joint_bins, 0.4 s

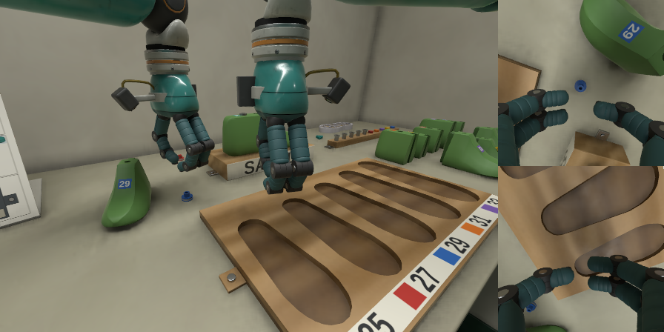R joints 85 53 -66 109 87 -92 -103, 435 -123 927, 0 -1 -100, -100 6 0, 14, tips 0 -16 130, 12 15 131, -12 15 131. L joints 96 23 -69 59 -96 90 91, 559 0 916, 0 0 -100, 81 59 0, 25, tips 0 22 130, 12 -21 130, -12 -21 131. Torso joints 468. Base. Head -15 22. Camera 197 -24 1055, 90 -24 -37, -26 -97 0

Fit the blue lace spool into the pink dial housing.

128 128 128 128 128 128 128 27 128 128 128 128 128 128 128 128 128 127 125 127 124 127 126 128 51 128 128 128 128 128 128 128 128 128 128 128 128 128 128 128
